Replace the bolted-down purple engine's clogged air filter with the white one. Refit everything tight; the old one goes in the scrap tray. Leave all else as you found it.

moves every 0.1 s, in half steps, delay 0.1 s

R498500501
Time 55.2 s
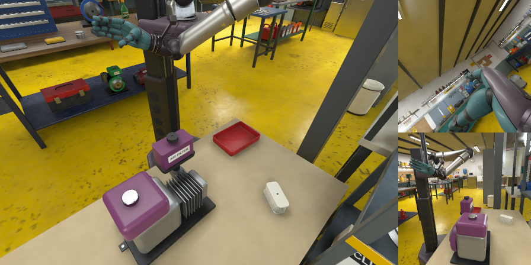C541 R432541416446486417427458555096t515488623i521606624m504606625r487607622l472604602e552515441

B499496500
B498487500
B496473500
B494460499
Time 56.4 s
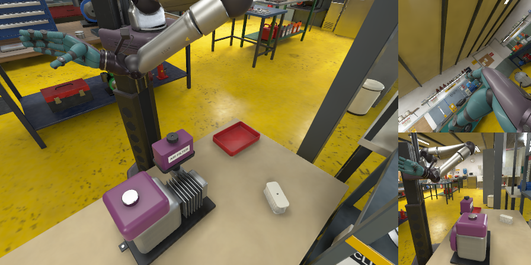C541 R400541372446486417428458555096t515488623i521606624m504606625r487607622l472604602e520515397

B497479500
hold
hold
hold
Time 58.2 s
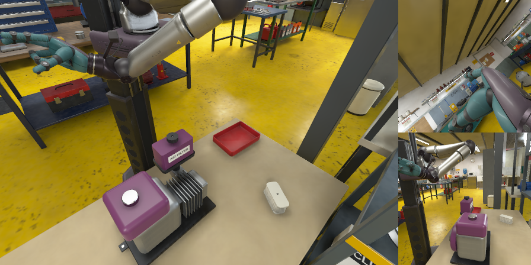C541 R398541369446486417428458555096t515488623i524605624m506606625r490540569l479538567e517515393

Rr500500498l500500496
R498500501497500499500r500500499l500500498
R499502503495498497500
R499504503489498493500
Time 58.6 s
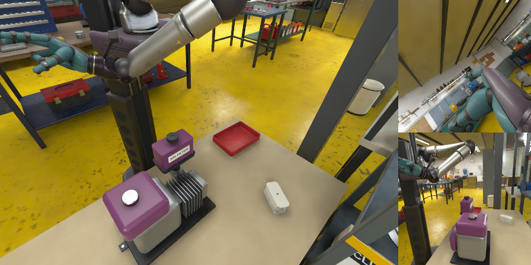C541 R398541369446485417428459555096t515488623i524605624m506606625r490540566l478539560e517515393

R499508504484496488500e497492499
R501510504478494484500e495484497
R501512504471492482500e496480495
R504514505466492477500e491480497
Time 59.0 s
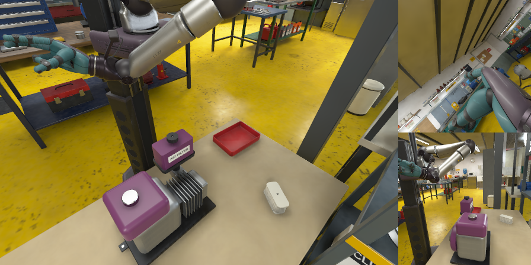C541 R398542369447481418423470557096t515488623i524605624m506606625r490540566l478539560e517513393

R504516507458492474500e491474497
R505520509453490471500e492472496
R505524509448490468500e490470495
R507526510441490466500e490466495
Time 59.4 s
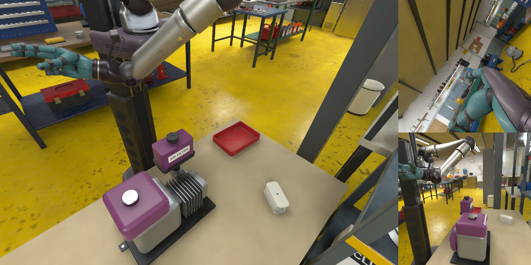C541 R399545370447468421418498556096t515488623i524605624m506606625r490540566l478539560e515508392

R510530512435492462500e486462496
R512532513428494460500e487460498
R515538514424494459500e486458496
R517540514419496457500e482458497
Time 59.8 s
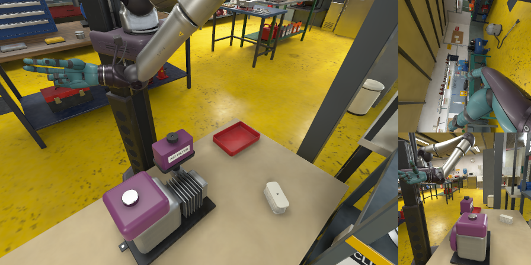C541 R401549373441451435419538545096t515488623i524605624m506606625r490540566l478539560e513501391

R519544515416498455500e480454498
R526548515412502455500e481452500
R530552516408506454500e479452500
R535554512405510453500e477450501
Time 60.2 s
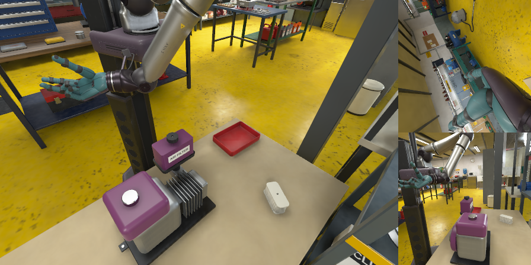C541 R405557376427443464435574514096t515488623i524605624m506606625r490540566l478539560e510493391

R541556510403514453500e476450503
R548556506401518454500e474450504
R556558503401522454500e475450506
R563556499399526454500e473450507
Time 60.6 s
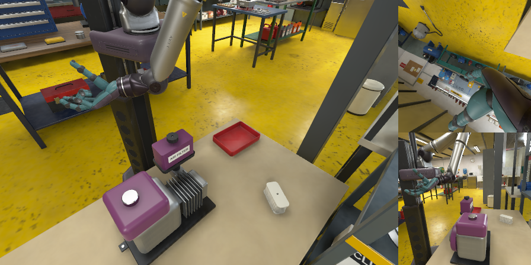C541 R412568379410456502458585469096t515488623i524605624m506606625r490540566l478539560e505484392

R570556495401530454500e471450507
R574552489401532454500e470450510
R579546483404536455500e470452510
R584540480406540454500e470454512
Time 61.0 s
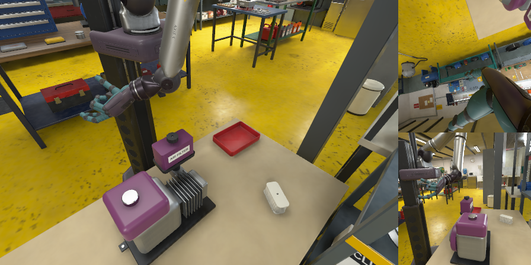C541 R425579379406495535470564429096t515488623i524605624m506606625r490540566l478539560e500476393

R586534475410544455500e470456512
R590526471415546456500e471458514
R591518469420548458500e471460514
R590510467422548460500e471462515
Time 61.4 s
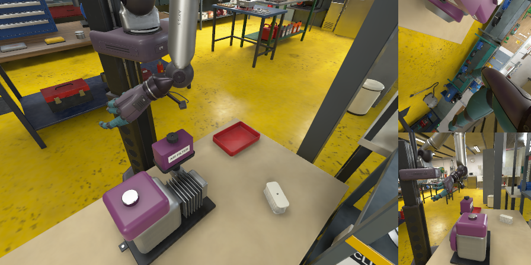C541 R441587375423542548461528412096t515488623i524605624m506606625r490540566l478539560e495468396

R588504466427548460500e471464515
R583498465433548461500e471466515
R580492466438548463500e473468515
R574486468445548465500e475472514
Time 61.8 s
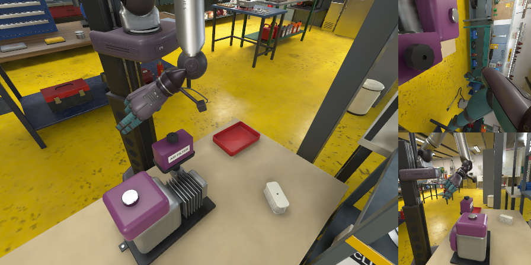C541 R458589368451578539439502420096t515488623i524605624m506606625r490540566l478539560e490462399

R568482470450546468500e478474516
R562480472454542468500e480476515
R555480474459538471500e481478514
R550480478464536474500e483480512
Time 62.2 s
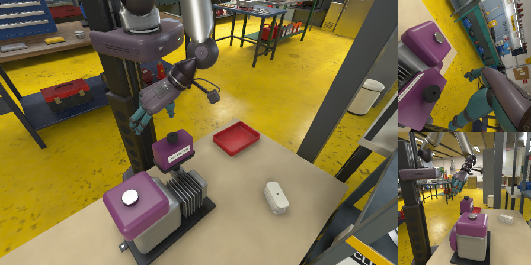C541 R472587362477595522420495441096t515488623i524605624m506606625r490540566l478539560e487457401

R544480480469532476500e485484511
R536480482475528481500e486486509
R527482487480522483500e488488508
R522484491483518486500e490490507
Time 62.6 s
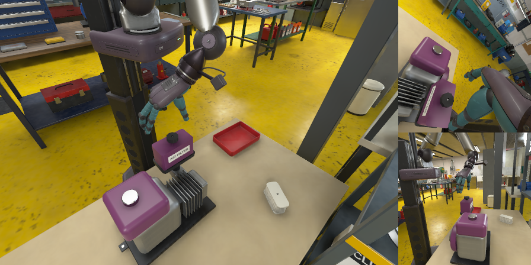C541 R480584358494600507409497458096t515488623i524605624m506606625r490540566l478539560e484455403

R517488493488514489500
R509492495
R504496499497504497500
hold
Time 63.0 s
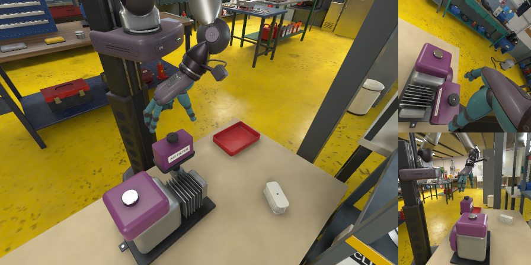C541 R483582356500600501406500466096t515488623i524605624m506606625r490540566l478539560e483454404

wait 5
R496498501
hold
hold
hold
R494520506t500509501i500488501m500491500
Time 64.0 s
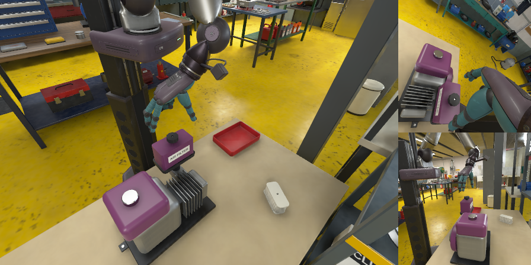C541 R483582356500600500406500466096t515488623i524605624m506606625r490540566l478539560e483454404

R490542509t500512501i500485501m500488500
R488560510t500512501i500487500m500488500
R490560507t500512500i500489500m500488500
R491550505t500513500i500495500m500488500e521534474
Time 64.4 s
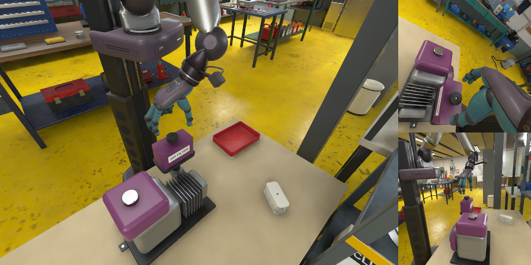C541 R482589357500600500406500466077t515500624i524590625m506594625r490540566l478539560e488459400

R495536504i500494500m500489500e514526479
R497520503t500505500i500495500m500495500
Rt500503500i500497500
R498502501t501516499i499492500m500493499r500500498l501501498
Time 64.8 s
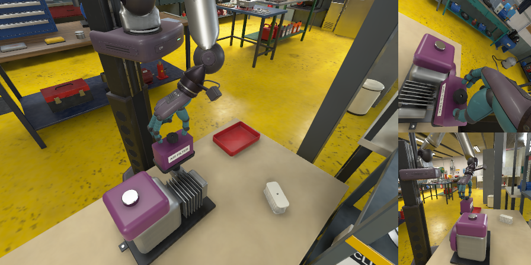C541 R481595358500600500406500466057t515511624i524583625m506583625r490540566l478539560e489462398

R498500501t500505500i500497500m500497500r500500499l501500499
Rt500498500i500501500m501499500r500500501l501500500
Rt499502500i500495500m501495500r500500501l500500501
R501500502t500510500i500488500m500488500r500500501
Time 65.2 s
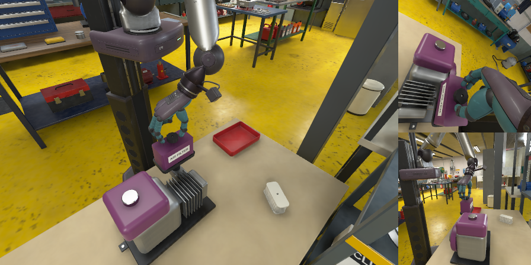C541 R481596358500600500406500466049t515516624i524580625m506580625r490540566l479539559e490462398

R503500501t500511500i500488500m500488500
Rt500511500i500488500m500488500
Rt500506499i500496499m500498499
Rt502522492i498488496m499491495r500500498l500500498
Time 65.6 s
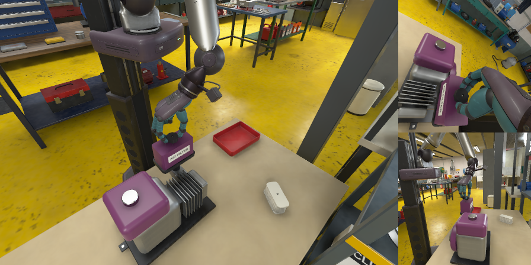C541 R482596358500600500406500466028t515525625i524569626m507568626r490540566l479539560e490462398

R503500501500496500500t504537484i497481493m499484492r500500497l501500497
R500498500500472500500t505539481i497478492m499481491
R498498501498444501500t505539482i497475492m500480492r500500497l501501497
R498498501497424499500r500500497e518482536
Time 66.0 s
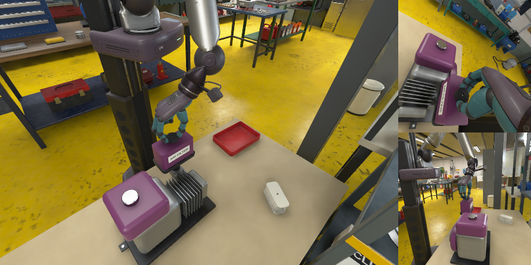C541 R482596358500600500409500457025t514528624i523569625m505568624r490540563l479539557e491461400

R500498500500418500500t506539481l500500498
R500498500500422500500r500500497l500500498
R500498500500428500500
R499500503502432499500t508537484i498479493m499482493r500501497l500501498e477490495
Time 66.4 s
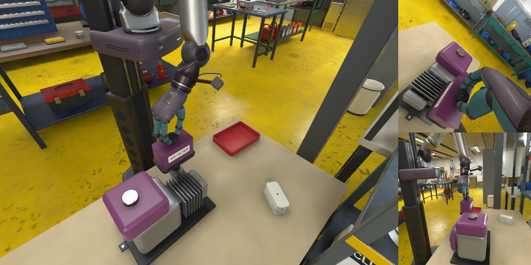C541 R482596358500600499440499420025t512528624i523568625m506567625r490540560l479540554e495460406

R499500503502432499500t509540480i498477491m499480491l500501498e417484451
R501500502500428500500t508537483i498478492m499481492r500501498l500501498e379484429
R501500502499422498500e359490425
R503498501499420498500t507539482i496477492r499501499l500501499e350498432
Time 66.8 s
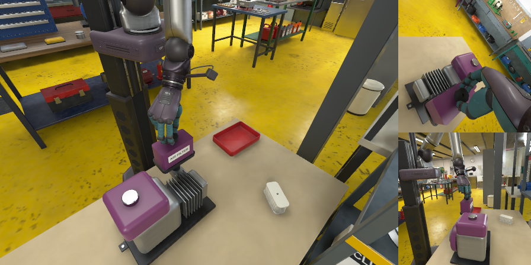C541 R482596358499600500478500403025t514528624i525568625m506567625r490541557l478541552e478457396

R503498501499428498500e359504446
R503500501499442498500r499501499e372508459
R501500504499450498500e356520464
R503502503502452499500e323534466
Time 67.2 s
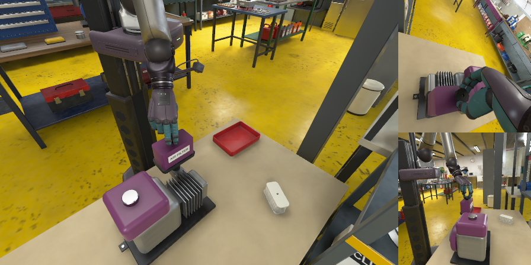C541 R482596358499600500519500402025t514528624i523568626m505567625r490542556l478542551e455458388

R503500503502450499500r500502499e297554476
R503500503501448497500e302564492
R503498503499450496500e335562504
R503498503499464498500e397544507
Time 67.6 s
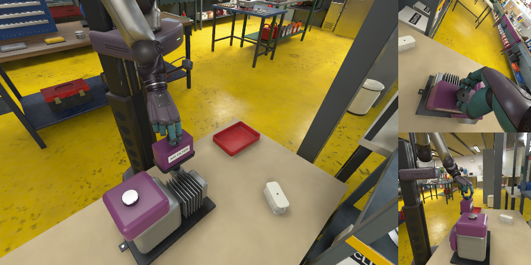C541 R481596358499600501547501412025t514528624i523568626m505567625r490543556l478542551e422467386

hold
hold
hold
hold
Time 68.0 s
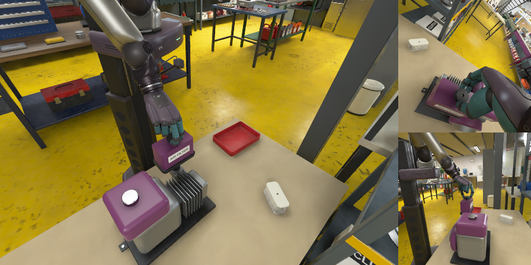C541 R481596358500600500557500418025t514528624i523568626m505567625r490543556l478542551e416470387

R510498491t505529489i498484495m500487495
R512498479t501509498i500495499m500496499e498508494
R510496465500504500500t500499500i500502500m500502500e492514494
R504496455497508499500t500500499i500506500m500506500e486516496
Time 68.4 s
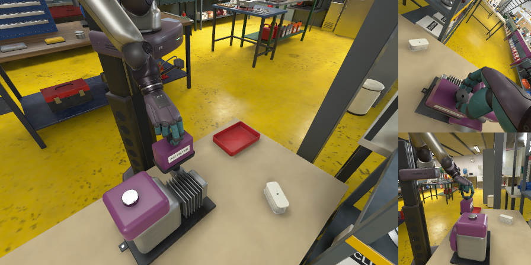C541 R482595356500600501557501418028t514522625i523565625m505564624r490543556l478542551e415471386

R501498451497510499500t500501499i500510501m500509501e489518493
R504500453500510500500t500498498i500514500m500514500r500499502l500500503e493518492
R513500462500512500500t503502499i501510500m501511501r500498506l501498505e506514486
R523500474500512500500r500498504l500499503
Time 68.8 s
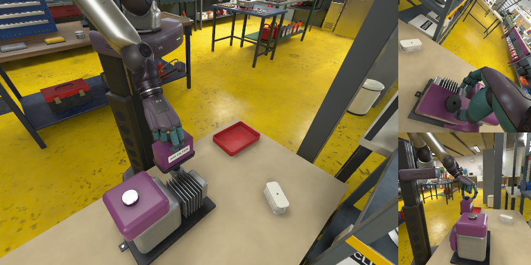C541 R482595349500600500553500415053t511509624i523578626m505576625r490543557l478542552e414474385

R530500488500512500500t506506500r500498506l501498505
R535500504500510500500t508508500r500499505
R533502517500512500500t511507501l501499504
R528502529502512499500t514505501
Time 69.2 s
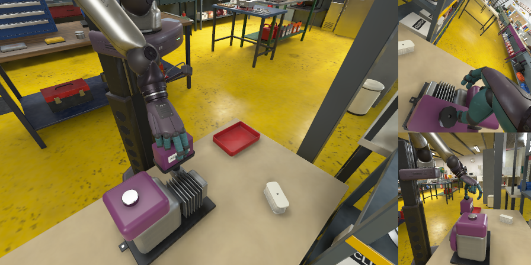C541 R486595345500600499548499412052t506514623i524581625m506581625r490540564l479539558e418474382

R514502538502512499500t515499502r500500502
R500502540502512499500t511493502r500500501
R482502535500512500500t505491501
R471504526500512500500t501489501
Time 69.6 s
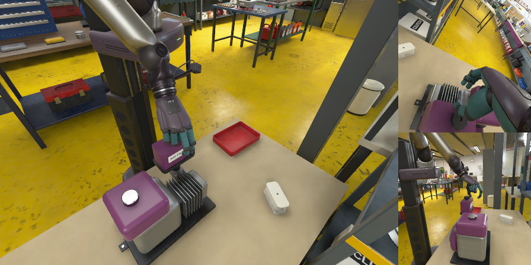C541 R489595351500600500543500410046t523520624i524581625m506581625r490540566l479539559e418475382

R466502513500512500500t498492500
R465502501501510502500t496492500
R465500488501510502500t494494500
R469500476501510502500t490498500
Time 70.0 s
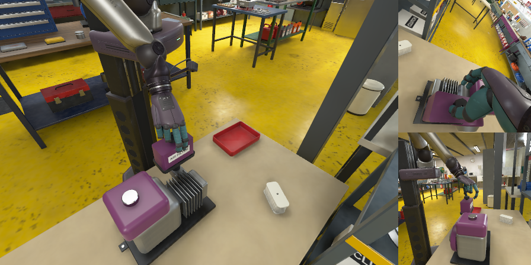C541 R484595353500600500537500407057t526509624i524581625m506581625r490540566l479539559e414475383

R480500469500510500500t488502500
R493500464500510500500t489507500e516494497
R508500466500510500500t490512500
R521500472500510500500t496515500
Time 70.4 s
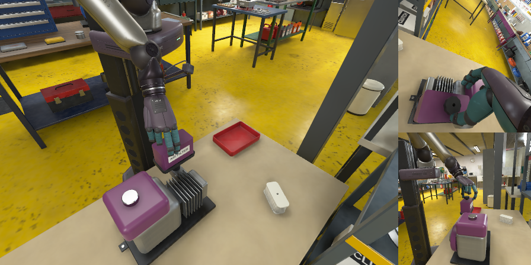C541 R481595348500600500531500405064t513501624i524581625m506581625r490540566l479539559e415475383

R529500485498512501500t501516500
R534500500500512500500t506514501
R530500516500510500500t509509501
R526500528500510500500t510503501
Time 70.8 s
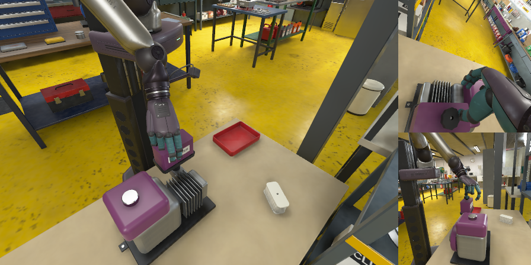C541 R485595345500600500525500403046t506520623i524581625m506581625r490540566l479539559e420475381

R511502534500510500500t510497501
R499502538500512500500t509491501
R484504536501512502500t506487502
R474504529501512502500t502483502
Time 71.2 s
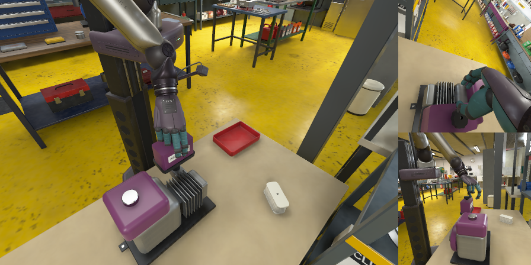C541 R487595350501600499520499402039t520527623i524581625m506581625r490540566l479539559e421476380

R464504518503510501500t497482501
R458502505500510500500t493483500
R459502490500510500500t492488500
R466500479500510500500t490495500e501486508
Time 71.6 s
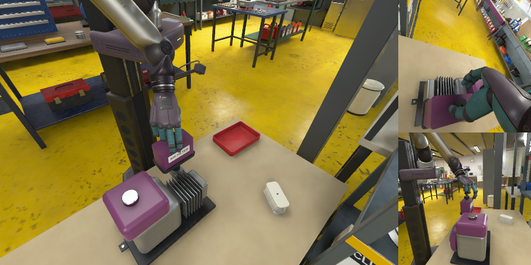C541 R482595352500600500514500401060t525506624i524581625m506581625r490540566l479539559e418476381

R482500470500510500500t489502500e516486503
R493500466501510502500t489507500
R509500468501510502500t492511500
R519500473498510501500t497514500
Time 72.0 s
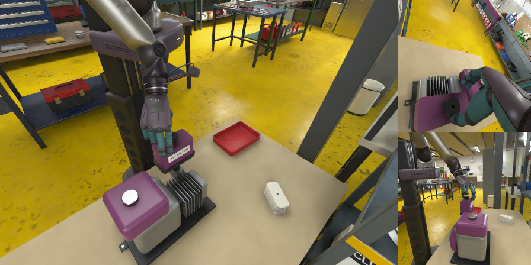C541 R479595348500600500508500400065t510500624i524581625m506581625r490540566l479539559e421474382

R529500485498510501500t503515500
R533500498500510500500t508514501
R531500513500512500500t513510501
R526500528500512500500t514503501
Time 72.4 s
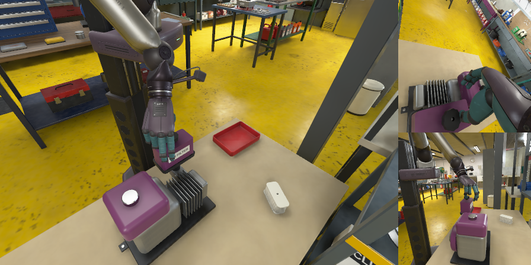C541 R482595345500600500503500400047t504519622i524581625m506581625r490540566l479539559e425475379

R514502538500512500500t514496502
R501502542500512500500t511490502
R485504538502510499500t506486502
R472504532500510500500t500483502
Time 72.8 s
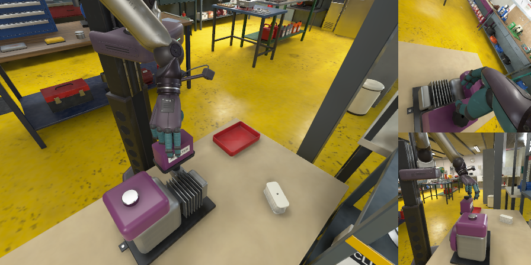C541 R485595349500600500496500400040t523525623i524581625m506581625r490540566l479539559e427475378

R464502518500510500500t495484501
R459502505501510502500t494487501
R461500489501510502500t492493500
R468500479501510502500t491499500
